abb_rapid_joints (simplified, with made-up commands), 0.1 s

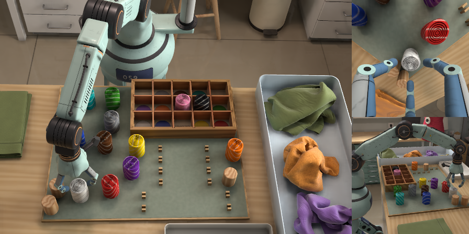R joints 17 42 61 3 68 -31, 590 -182 941, 0 0 -100, 97 23 0, 62, tips 0 -40 146, 34 20 146, -34 19 146. Torso joints 241. Base. Camera 1279 6 2206, -58 8 -81, 7 100 5
MoveAbsJ [16.9,42.2,61.2,2.8,67.7,-30.8], v10, fine, tool0;
g_MoveTo 62.5;
Set_thumb [0.0,-39.7,146.4];
Set_index [33.8,19.7,146.1];
Set_middle [-33.8,19.4,146.1];
Set_torso [241.3];
Set_base [0.0,0.0,0.0];

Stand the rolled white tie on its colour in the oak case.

MoveAbsJ [16.8,42.2,62.1,2.7,66.5,-30.7], v50, fine, tool0;
g_MoveTo 62.7;
Set_thumb [0.0,-39.8,146.4];
Set_index [33.9,19.8,146.1];
Set_middle [-33.8,19.5,146.0];
